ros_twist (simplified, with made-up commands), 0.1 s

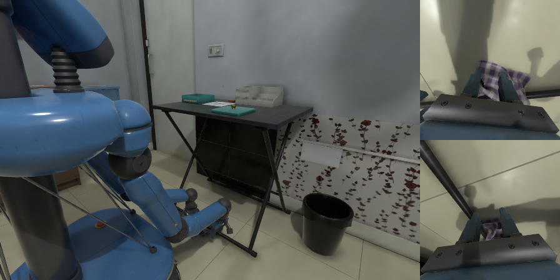R 538 -169 78, 4 25 -97, -99 14 0, 42. L 501 -20 61, 0 0 -100, 31 95 0, 39. Base. Camera -178 -717 922, 73 60 -31, 64 -77 0

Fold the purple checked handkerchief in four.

right_twist: {linear: {x: 0.000, y: 0.000, z: 0.000}, angular: {x: 0.00, y: 0.00, z: 0.00}}
right_gripper: {position: 0.042}
left_twist: {linear: {x: -0.025, y: 0.015, z: -0.103}, angular: {x: 0.01, y: 0.00, z: 0.18}}
left_gripper: {position: 0.039}
cmd_vel: {linear: {x: 0.000, y: 0.000}, angular: {z: 0.00}}
